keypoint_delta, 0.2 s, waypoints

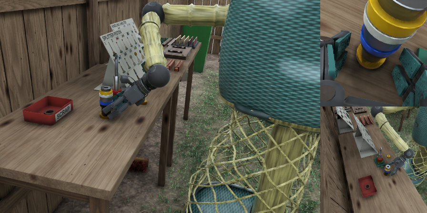R -163 466 1024, -77 64 6, 8 -1 100, 78. Base. Camera 1304, 2 40 92, 100 -6 0

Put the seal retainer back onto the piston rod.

R478506503501499499500499499 B500500500
